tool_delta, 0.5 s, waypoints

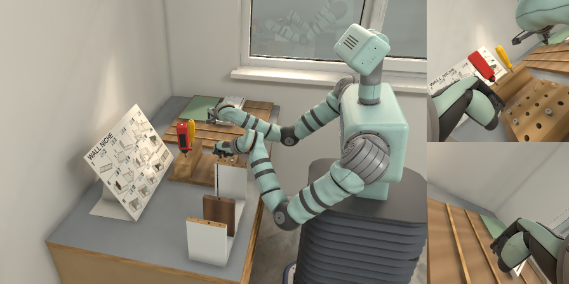R -30 802 1478, -19 93 32, -31 -36 88, 0, tips 18 37 67, 14 41 105, 5 37 63. L 15 787 1163, -17 93 32, 90 28 -34, 0, tips 18 -37 67, 14 -41 105, 5 -37 63. Base. Camera 912, -1 52 85, 100 2 0

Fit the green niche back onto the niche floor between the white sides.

R492498505500498505500t500500500i500500500m500500500 L500500500t500500500i500499500m500501501 B500500500
